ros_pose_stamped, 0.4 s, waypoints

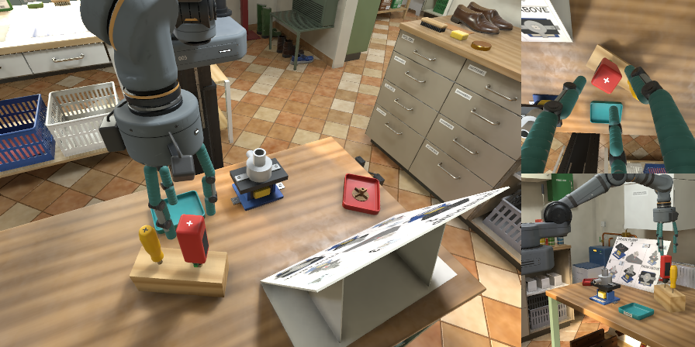R 684 -165 249, 7 -1 -100, 71 -70 5, 70. Base. Camera 1007 -186 637, -64 32 -70, 43 90 2
pose: {position: {x: 0.6836, y: -0.1654, z: 0.2495}, orientation: {x: 0.923, y: 0.384, z: 0.029, w: 0.016}}
gripper: {position: 0.0701}
base: {forward: 0.0000, left: 0.0000, turn_left: 0.000}

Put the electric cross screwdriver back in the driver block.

pose: {position: {x: 0.6567, y: -0.1563, z: 0.3127}, orientation: {x: 0.904, y: 0.374, z: 0.170, w: 0.123}}
